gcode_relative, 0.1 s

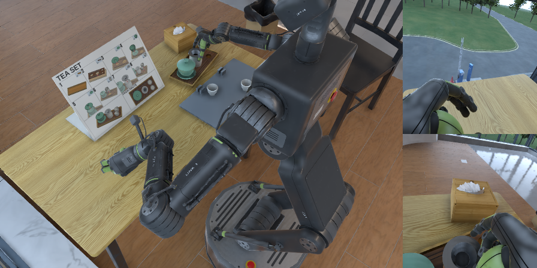R 634 -300 80, 25 31 -92, 80 -60 1, 54, tips 15 0 124, 15 94 125, 6 43 74, -10 40 64, -21 39 59. L 442 402 155, 71 -4 -70, -6 -100 0, 31, tips 15 -24 124, 24 -70 125, 6 -70 125, -10 -40 66, -21 -39 60. Base. Camera -215 751 1158, 38 -49 -78, -78 -62 1

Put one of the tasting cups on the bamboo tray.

T1 G91 G1 X0.2 Y-0.2 Z1.6 A0.0 B0.0 C0.0 S54.7
T1 M100 (ring) 0.0 1.1 1.1
T2 G91 G1 X0.0 Y0.0 Z0.0 A0.0 B0.0 C0.0 S30.8
